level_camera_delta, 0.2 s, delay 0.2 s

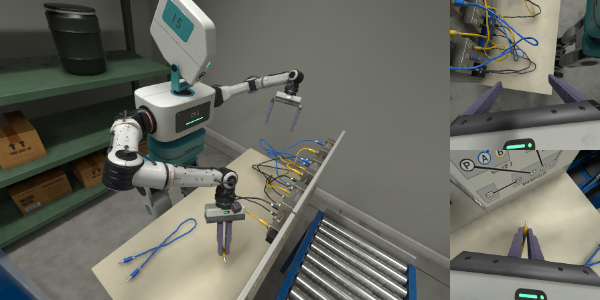R 91 693 364, 9 89 -45, -98 0 -21, 13. L 365 509 974, -15 91 -37, -93 0 38, 128. Base. Camera 764, 8 59 80, 99 -14 0

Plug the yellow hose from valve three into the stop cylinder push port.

R501443534500495500488 L500500500 B500500500
